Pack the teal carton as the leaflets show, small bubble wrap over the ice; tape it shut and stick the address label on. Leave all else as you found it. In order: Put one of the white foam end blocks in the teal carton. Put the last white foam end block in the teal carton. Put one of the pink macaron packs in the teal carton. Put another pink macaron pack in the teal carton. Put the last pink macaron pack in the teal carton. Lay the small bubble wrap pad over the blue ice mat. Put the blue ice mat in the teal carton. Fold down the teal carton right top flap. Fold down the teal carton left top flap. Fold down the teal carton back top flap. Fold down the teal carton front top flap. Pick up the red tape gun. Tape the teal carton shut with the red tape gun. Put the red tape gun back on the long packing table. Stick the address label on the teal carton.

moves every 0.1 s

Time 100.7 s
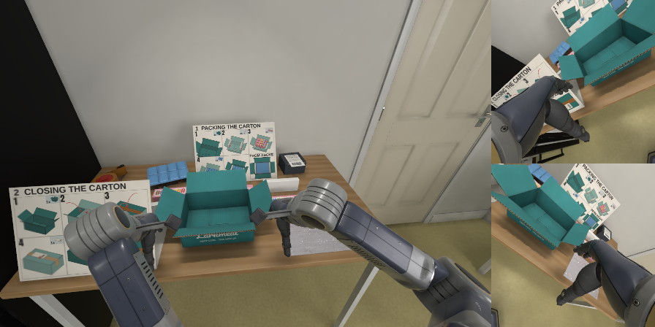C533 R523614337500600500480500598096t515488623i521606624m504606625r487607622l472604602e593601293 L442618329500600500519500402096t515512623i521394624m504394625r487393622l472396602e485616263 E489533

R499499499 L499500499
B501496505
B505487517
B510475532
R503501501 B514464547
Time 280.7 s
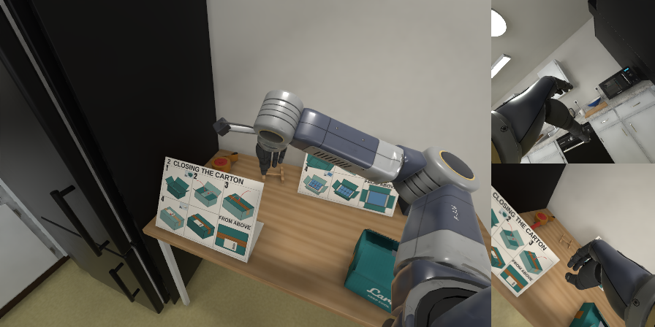C536 R513583359501600508509492599010t515534624i521560625m504560625r487560621l473562609e584559317 L344586247422550537545587478096t515512623i521395625m504394626r487393622l472397603e443626260 E480536

B503500502
B508500501
B515499503
B523498505
B529498507
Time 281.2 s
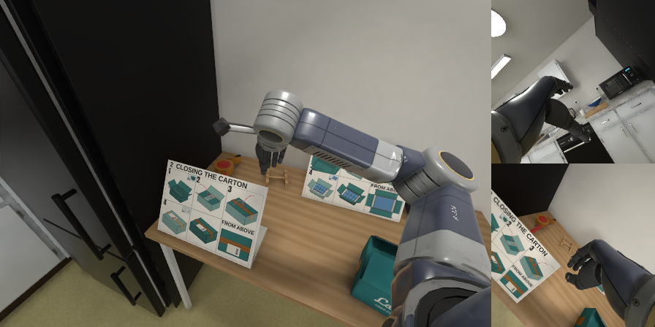C536 R513583359500600509509491599010t515534624i521560625m504560625r487560621l473562609e584559317 L344586248422550537545587478096t515512623i521395625m504394626r487393622l472397603e443626260 E480536

B535497508
B541497509
B546497510
B549497512
B552496513
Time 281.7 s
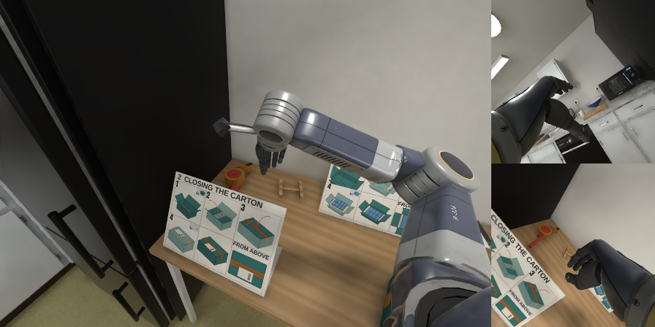C536 R513583359500600508509492599010t515534624i521560625m504560625r487560621l473562609e585559314 L344586248422550537545587478096t515512623i521395625m504394626r487393622l472397603e444625258 E480536

B555496513
B558496513
B559496513
B558495513
B557496514
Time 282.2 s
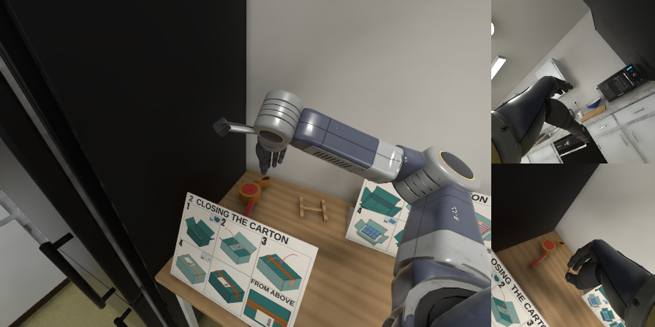C536 R513583359501600508509492599010t515534624i521560625m504560625r487560621l473562609e585559313 L344586247422550537545586478096t515512623i521395625m504394626r487393622l472397603e444625257 E480536

B556496514
B554496512
B551496511
B547497511
B542497510
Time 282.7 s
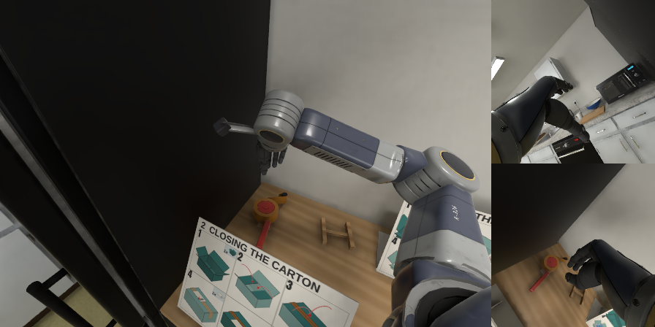C536 R513583358500600508509492599010t515534624i521560625m504560625r487560621l473562609e584559317 L344586247422550537545586478096t515512623i521395625m504394626r487393622l472397603e443625259 E480536

B536497508
B530498507
B524498506
B518499504
B511499503
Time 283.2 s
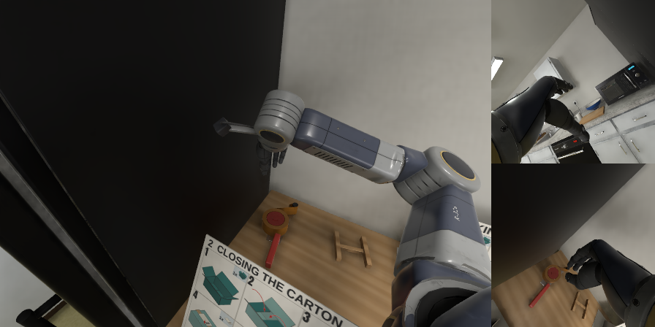C536 R513583358501600508509492599010t515534624i521560625m504560625r487560621l473562609e584559316 L344586247422550537545586478096t515512623i521395625m504394626r487393622l472397603e443626259 E480536

hold
hold
hold
hold
hold
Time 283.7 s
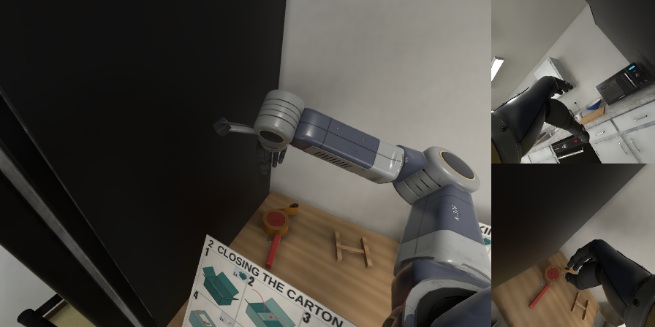C536 R513583359500600509509491599010t515534624i521560625m504560625r487560621l473562609e584559318 L344586247422550537545587478096t515512623i521395625m504394626r487393622l472397603e443626260 E480536

hold
Rt500497501i500505501m500501501 L500500499
Rt500480503i501524501m499513502r500506501l499501500
Rt499457499i501549494m499539499r499526502l497514501
Rt499443487i500558483m500556489r499548496l495536495
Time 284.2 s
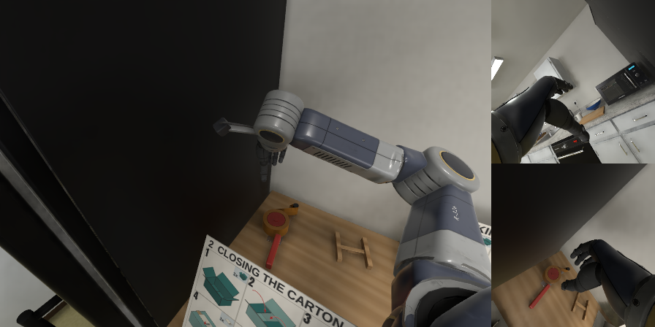C536 R513583359500600508509492599073t514504627i522597624m503587627r487577624l471571610e584559317 L344586247422550537545587478096t515512623i521395625m504394626r487393622l472397603e443626260 E480536

Rt501453483i499540484m501553482r500559484l495548484
Rt499472484r501541484l499541479
Rt501488491i500509494m500513492l501526480
Rm500505496r501507494l503512489
Rt501498498i500501499m500500501r500501498l502504497
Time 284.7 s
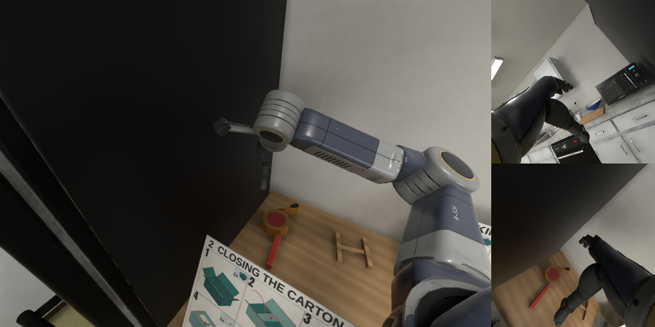C536 R513583359500600508509492599096t515465608i521629608m504630609r487629606l469623585e584559317 L344586247422550537545587478096t515512623i521395625m504394626r487393622l472397603e443626260 E480536

R502503500500503501500t500506505i500489508m500490508r500494504l503493508
R504510503501506502500i500489509m500489509r500491508
R506519506501511503500t500505504i500496504m500494504r500496504l501496504
R508525509501515505500t500503501i500497502m500497502r500496504l500498501
R509528510501517505500t500502501r500497502
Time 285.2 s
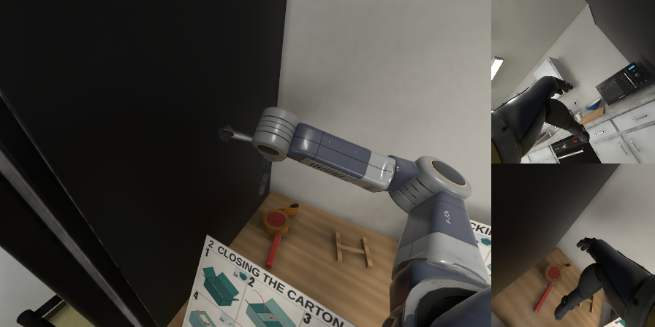C536 R516592362496599510528492596096t515471613i521619616m504620617r487621613l472614595e584564317 L344586247422550537545587478096t515512623i521395625m504394626r487393622l472397603e443626260 E480536

R509530510502518505500e499516500
R509530510502518506500t500501501
R509530510502518506500t500502501
R509530510502518505500t500501500m500499500
R509530511501517505500t500504502i500497502m500498501e494518500
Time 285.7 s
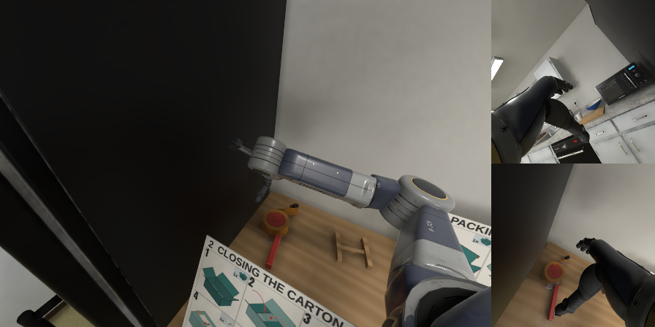C536 R520607368491598515557493582096t515474615i521618616m504619618r487619614l472613596e583575317 L344586247422550537545587478096t515512623i521395625m504394626r487393622l472397603e443626260 E480536

R509530511501517505500t500501501i500500501m500500501e496517499
R509530510502518506500t500505503i500499501m500499501e495520498
R509529510502518506500t500499500i500501499m500501500e493520498
R509529510501518505500e492518499
R509530510501518505500t500498499e491518499
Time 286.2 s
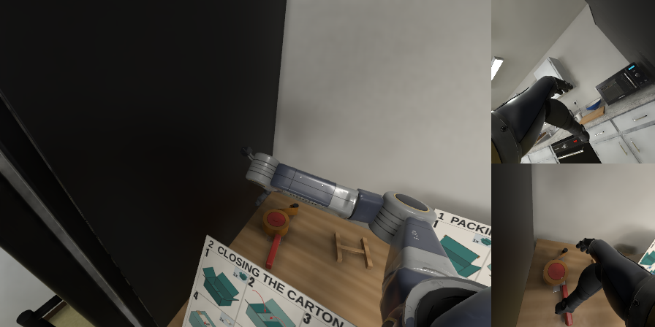C536 R524624375486597520581499559096t515476616i521617617m504618619r487619614l472613596e580585316 L344586247422550537545587478096t515512623i521395625m504394626r487393622l472397603e443626260 E480536

R509530510502518505500e491518498
R509530510502518505500e491517497
R509530510502517506500e489517498
R509530510502517506500e489516498
R509529510502518505500
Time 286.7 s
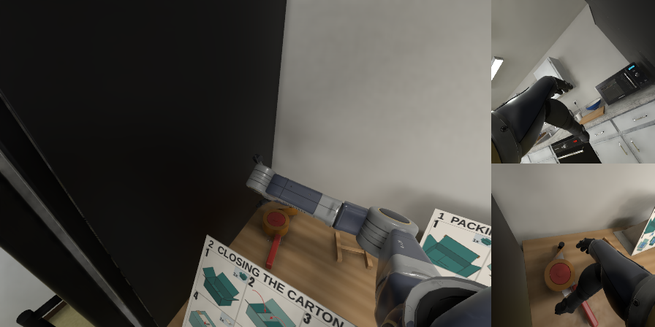C536 R530642382484594529596508526096t515476616i521617617m504618618r487619614l472613596e575595314 L344586247422550537545587478096t515512623i521395625m504394626r487393622l472397603e443626260 E480536

R508528510501518505500
R508528510501517505500
R506523508502514505500
R505516505501510503500
R504509502501506502500
